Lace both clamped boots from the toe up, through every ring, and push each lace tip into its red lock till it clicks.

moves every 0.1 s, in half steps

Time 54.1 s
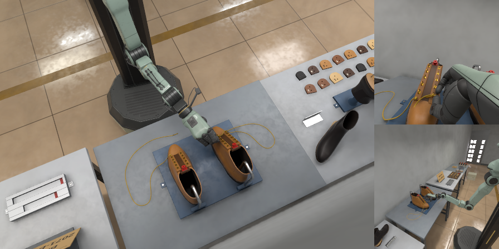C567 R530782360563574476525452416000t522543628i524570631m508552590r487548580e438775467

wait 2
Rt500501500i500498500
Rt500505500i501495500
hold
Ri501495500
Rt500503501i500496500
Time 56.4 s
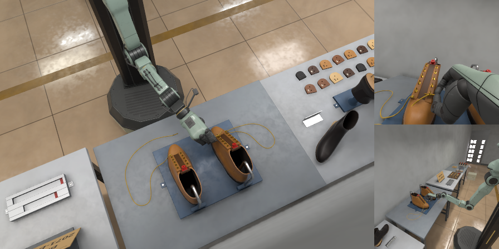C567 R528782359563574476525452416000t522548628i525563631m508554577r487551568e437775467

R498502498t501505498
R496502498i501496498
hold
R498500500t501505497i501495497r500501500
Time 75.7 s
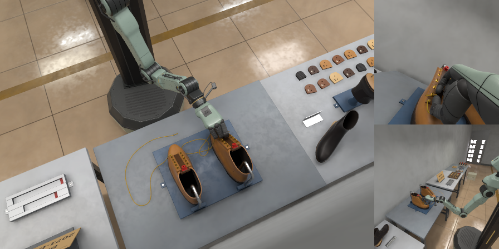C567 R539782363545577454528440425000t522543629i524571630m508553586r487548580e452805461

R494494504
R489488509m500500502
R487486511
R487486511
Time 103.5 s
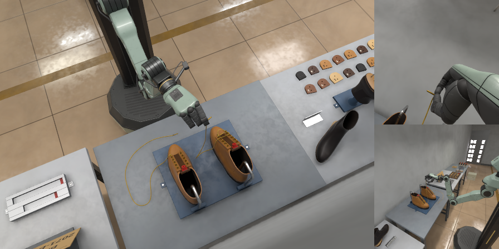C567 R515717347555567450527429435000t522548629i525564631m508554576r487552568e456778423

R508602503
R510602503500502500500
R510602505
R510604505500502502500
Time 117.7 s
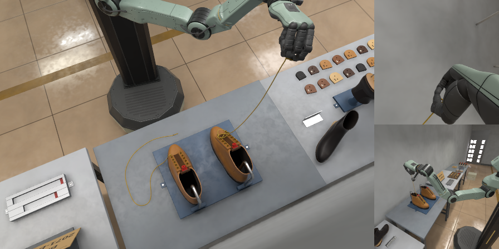C567 R575661373496566425529429436000t522548629i525563631m508554576r487551567e515712454

R496520500500500496500
R492542499499498492500
R488562495497496492500
R485576493497496490500
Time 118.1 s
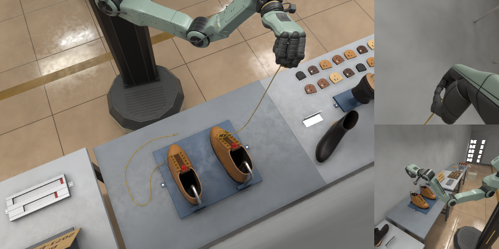C567 R573672372502565424527427437000t522548629i525563631m508554576r487551567e514723453

R483590493497496486500
R481600494497494486500
R479604492497494486500
R479606492497494484500
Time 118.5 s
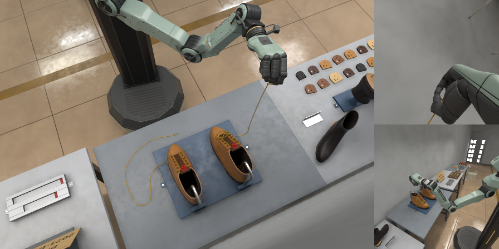C567 R570691371511563423522423440000t522548629i525563631m508554576r487551567e508748453

R479604492495494484500
R479604492495496484500
R479606494497496484500
R479606494497494486500
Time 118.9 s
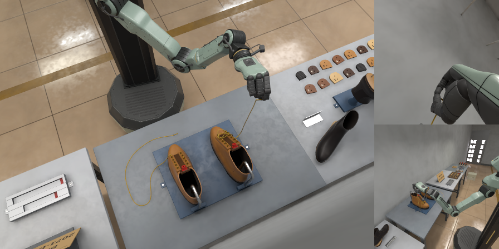C567 R566717369524557422514418444000t522548629i525563631m508554576r487551567e495772455

R479606492497494486500
R479604492497494484500
R481604494497494484500
R481606494497494484500
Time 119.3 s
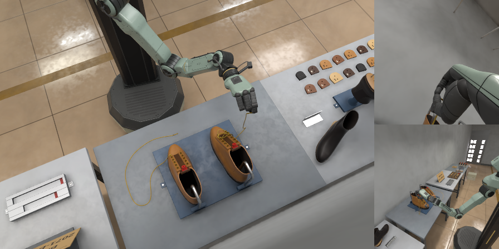C567 R562738368533553422507416447000t522548629i525563631m508554576r487551567e480790460

R479604492495494484500
R477596492494494482500
R473574488492494479500
R471552488490494473500
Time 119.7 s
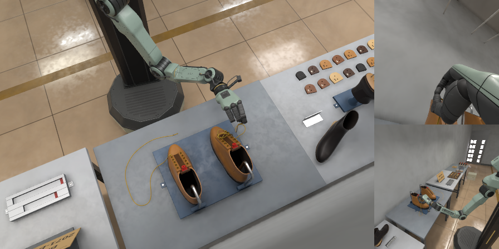C567 R556759365545541421496412452000t522548629i525563631m508554576r487551567e465801465

R471532488489494471500
R473518488490494473500
R473510488490496475500
R473510488490496475500
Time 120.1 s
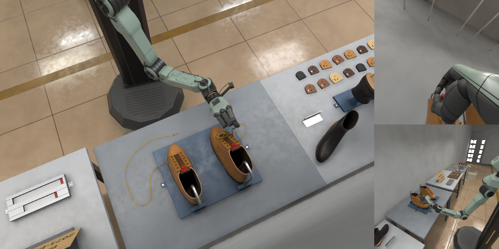C567 R551762363554527420481411458000t522548629i525563631m508554576r487551567e457805467

R475508488490496475500
R473508486492496477500
R469510485494496482500
R467512485495498490500
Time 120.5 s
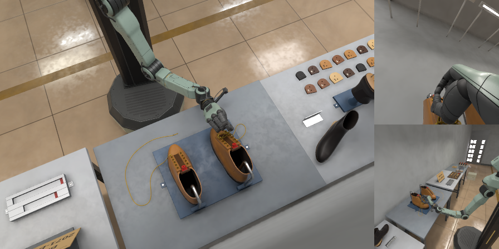C567 R545764360560512421468413462000t522548629i525563631m508554576r487551567e453807467

R469510487
R477508490
R490504495
hold
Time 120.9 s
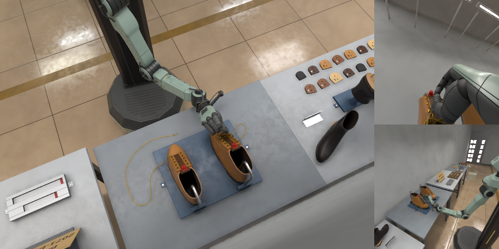C567 R541766358560510421467413463000t522548629i525563631m508554576r487551567e450808467

hold
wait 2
R500500498506496501500
R500502496514490503500
R498500498516486505500
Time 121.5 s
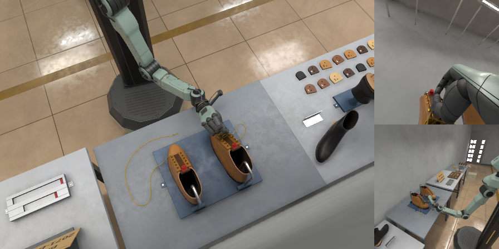C567 R541766357563515424469415458000t522548629i525563631m508554576r487551567e449808467

R498500498512488505500
R500500498510490505500
R500502498510490503500
R500500498510490503500
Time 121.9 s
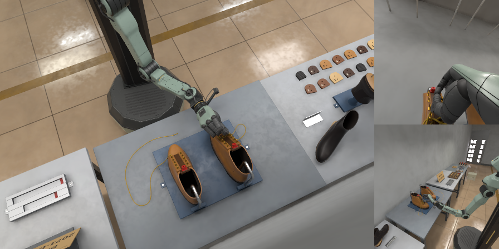C567 R541766357568523430476418449000t522548629i525563631m508554576r487551567e448808467

R500500498510490505500
R500502496510490505500
R499504494510490503500
R502504496510490503500
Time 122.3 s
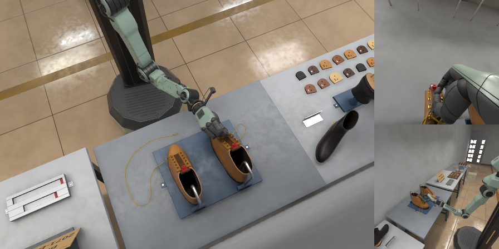C567 R541767357573531439483422440000t522548629i525563631m508554576r487551567e447808465

R503506494
R503508492502498500500
R504506496
hold
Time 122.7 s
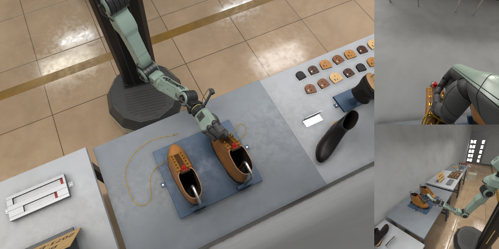C567 R542769356574533442485424437000t522548629i525563631m508554576r487551567e447808464

hold
R500498500500500502500
R502502500497500512500
R502504500496500520500
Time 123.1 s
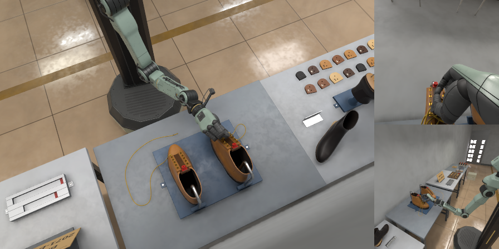C567 R542769356573536442488422438000t522548629i525563631m508554576r487551567e447808464

R496504498497500514500
R492504495499500506500
R492508495499508510500
R494506495498518518500
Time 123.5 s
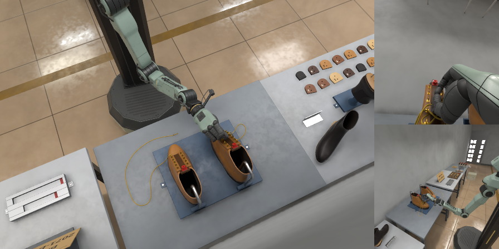C567 R540770355568542439494421439000t522548629i525563631m508554576r487551567e447807464

R496502496498522522500
R496502498498526524500
R496502498496526526500
R498500498496524526500
